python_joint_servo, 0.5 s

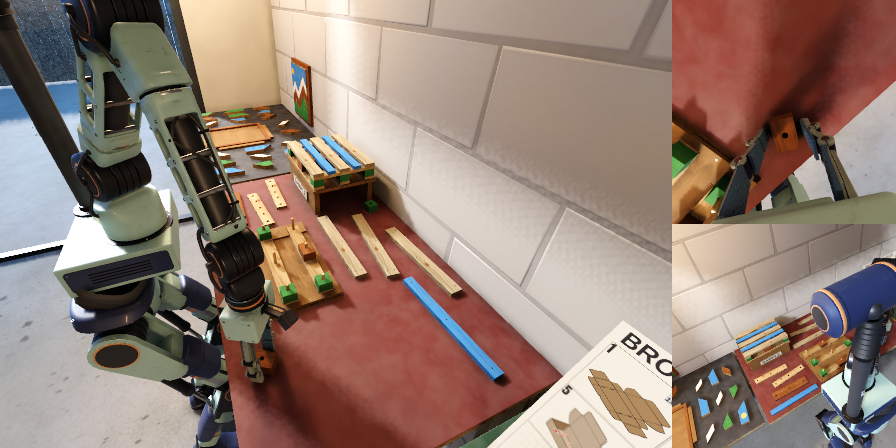R joints 55 33 -7 123 10 25 -37, 225 -349 26, 1 1 -100, -53 -85 -1, 58. Torso joints 352. Base. Camera 222 -754 630, 31 75 -59, 92 -39 -1
arm.servo_j([0.967, 0.578, -0.115, 2.139, 0.166, 0.435, -0.651])
arm.gripper.move(0.058)
torso.move(0.352)
base.move(0.000, 0.000, 0.000)

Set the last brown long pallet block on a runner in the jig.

arm.gripper.move(0.026)
